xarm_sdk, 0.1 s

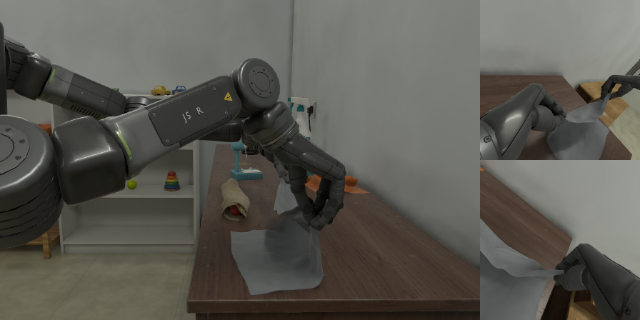R 653 -97 914, 3 7 -100, 100 7 3, 0, tips 14 43 124, 21 51 126, 5 47 126, -12 47 122, -28 49 109. L 653 135 916, -20 -84 -51, -97 24 -2, 0, tips 9 -42 124, 18 -46 124, 3 -49 127, -12 -47 122, -28 -49 109. Base. Camera 519 -664 1108, 4 98 -18, 100 -3 1
right.set_servo_cartesian([653.4, -96.5, 913.8, 178.2, -3.8, 94.3])
right.set_gripper_position(0)
right.move_thumb(14.3, 43.0, 124.3)
right.move_index(20.7, 51.1, 125.8)
right.move_middle(4.7, 47.0, 125.7)
right.move_ring(-12.2, 47.2, 121.7)
right.move_little(-28.1, 48.9, 109.4)
left.set_servo_cartesian([652.6, 134.8, 916.1, -177.3, -59.1, -106.4])
left.set_gripper_position(0)
left.move_thumb(8.8, -41.9, 123.6)
left.move_index(18.0, -46.0, 123.9)
left.move_middle(3.2, -49.4, 126.5)
left.move_ring(-12.5, -47.0, 121.7)
left.move_little(-28.0, -49.2, 109.3)
base.move(0.0, 0.0, 0.0)

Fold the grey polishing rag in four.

right.set_servo_cartesian([647.7, -99.0, 905.9, 174.4, -3.3, 94.5])
right.move_thumb(17.6, 64.0, 115.4)
right.move_index(19.5, 37.0, 119.9)
right.move_middle(5.0, 41.7, 123.0)
right.move_ring(-12.1, 47.7, 121.7)
right.move_little(-28.0, 48.9, 109.4)
left.set_servo_cartesian([641.8, 131.6, 909.7, -173.3, -53.3, -114.6])
left.move_thumb(17.3, -61.7, 116.1)
left.move_index(19.3, -36.2, 119.9)
left.move_middle(4.2, -41.4, 122.5)
left.move_ring(-12.5, -47.7, 121.7)
left.move_little(-27.9, -50.0, 109.3)
